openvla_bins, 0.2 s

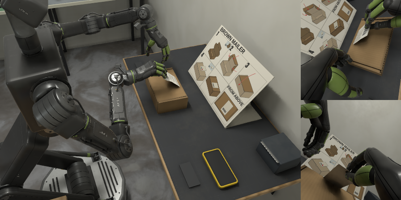R 57 -124 1167, 79 23 57, 53 -73 -44, 0, tips 15 43 124, 21 54 125, 5 53 125, -12 48 121, -28 51 109. L 26 -218 1281, -18 72 67, -88 -43 23, 72, tips 15 -3 125, 21 -90 126, 4 -90 126, -13 -91 122, -28 -91 109. Base. Camera 897, 0 -70 -71

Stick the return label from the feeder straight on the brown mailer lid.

119 138 136 128 128 128 0 128 128 128 128 128 128 128 128 128 128 128 128 128 128 128 139 153 109 128 129 129 191 128 128 128 128 128 128 128 128 128 128 128 128 128 128 128 128 128 128
